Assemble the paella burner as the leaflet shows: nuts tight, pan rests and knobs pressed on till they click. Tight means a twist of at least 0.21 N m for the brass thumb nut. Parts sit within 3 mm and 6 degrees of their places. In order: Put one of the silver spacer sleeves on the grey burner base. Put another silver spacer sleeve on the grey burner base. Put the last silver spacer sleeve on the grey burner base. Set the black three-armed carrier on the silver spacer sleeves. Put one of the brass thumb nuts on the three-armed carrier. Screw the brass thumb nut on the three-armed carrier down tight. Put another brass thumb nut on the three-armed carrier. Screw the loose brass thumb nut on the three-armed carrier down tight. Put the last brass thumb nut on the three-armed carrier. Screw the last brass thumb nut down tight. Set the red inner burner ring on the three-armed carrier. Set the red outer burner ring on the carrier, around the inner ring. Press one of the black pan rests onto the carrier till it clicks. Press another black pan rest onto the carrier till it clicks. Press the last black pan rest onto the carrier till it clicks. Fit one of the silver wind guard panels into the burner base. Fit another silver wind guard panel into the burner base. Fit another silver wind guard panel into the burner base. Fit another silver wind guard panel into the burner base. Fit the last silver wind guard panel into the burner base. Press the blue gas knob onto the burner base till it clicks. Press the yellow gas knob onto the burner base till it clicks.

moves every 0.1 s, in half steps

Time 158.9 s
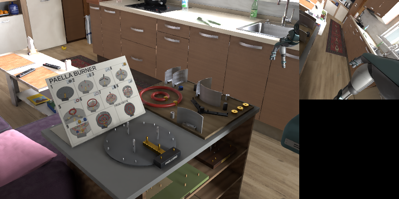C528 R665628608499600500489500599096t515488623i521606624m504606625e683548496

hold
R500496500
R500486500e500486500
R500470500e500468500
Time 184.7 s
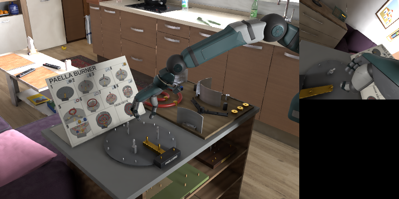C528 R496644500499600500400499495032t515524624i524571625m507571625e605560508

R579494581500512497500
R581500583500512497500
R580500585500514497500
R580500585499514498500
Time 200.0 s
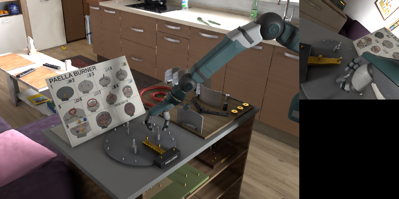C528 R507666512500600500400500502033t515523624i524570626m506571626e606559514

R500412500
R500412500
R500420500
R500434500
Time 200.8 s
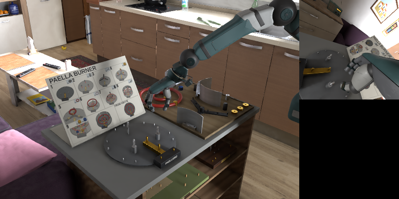C528 R507643512500600500400500502033t515523624i524570626m506571626e613547514

hold
B500500501
B500500511
B500500528
R501498497 B500500546
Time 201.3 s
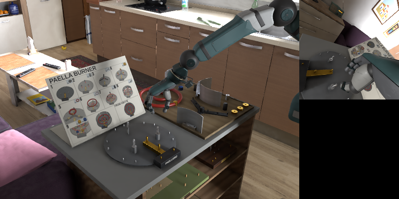C528 R507643506500600500400500498033t515523624i524570626m506571626e613547511

R499498496 B500500557
R501500497 B500500560
B500500554
B500500541
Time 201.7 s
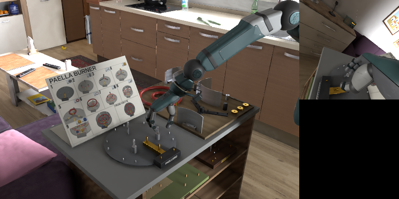C528 R509643475500600500402500482033t515523624i524570626m506571626e612547498

B500500522
R500498504
hold
R501500502
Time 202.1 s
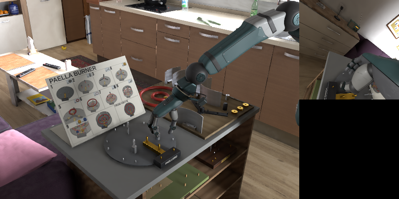C528 R510643469500600500402500478033t515523624i524570626m506571626e613547495

hold
R500500500
hold
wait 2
B502500500
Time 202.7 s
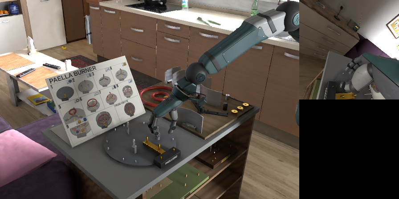C528 R510643469500600500402500478033t515523624i524570626m506571626e612547496

B511500500
B524500500
B531500501
B525500501
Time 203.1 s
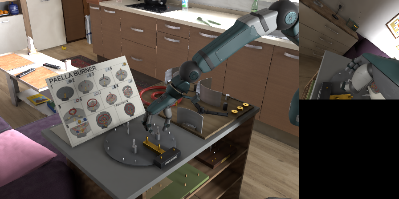C528 R505643473500600500402500478033t515523624i524570626m506571626e606547500

B512500500
hold
hold
hold
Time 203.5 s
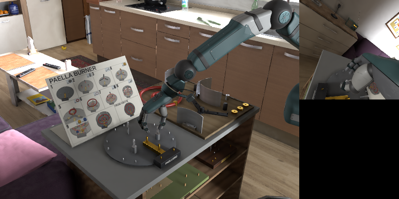C528 R501643475500600500402500478033t515523624i524570626m506571626e604547502

hold
hold
R516500519500502500500
R533500540500506500500
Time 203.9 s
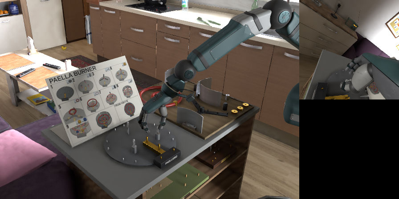C528 R502644477500600500402500479033t515523624i524570626m506571626e604546503

R547498559500508500500
R555498568500510500500i500501500
R563500576500512500500
R566500585500514500500
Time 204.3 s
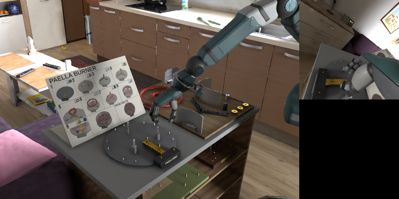C528 R513643490500600500401500486033t515523624i524571626m506571626e611538508

R569500587500514500500
R569500587501514497500
R569500587501516497500
R567500587501516497500
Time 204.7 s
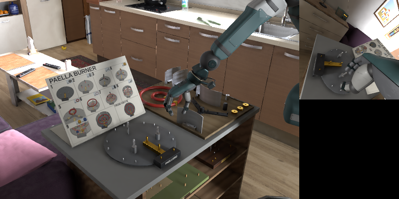C528 R528643507500600500400500497033t515523624i524571626m506571626e620530515

R568500589502518499500
R568500589500518500500
R568500589500520500500
R568500589501520497500
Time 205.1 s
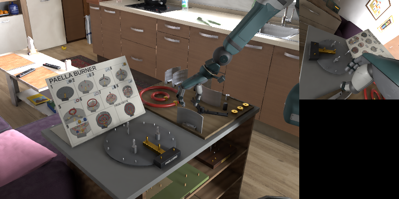C528 R542643525499600500400499510033t515523624i524571626m506571626e629525520

R570500588501522497500
R570500588501522497500t500499501m500501500
R569500591500524500500
R569500591500526500500
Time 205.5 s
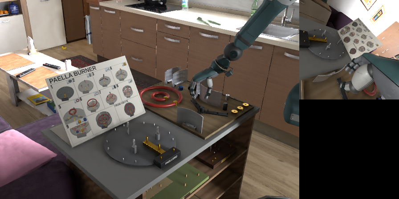C528 R555643540500600500403500523034t515522625i524571626m506571626e637521525

R571500592502526499500
R571500592501526497500i500501500
R569500591501528497500
R569500591502528499500
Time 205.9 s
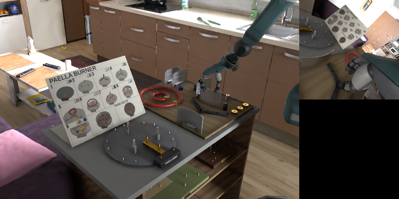C528 R569643557500600499409500541035t515522625i524571626m506572626e644519528

R571500592502528499500
R573500591502530499500
R572500594502530499500
R572500594502530499500m500501500
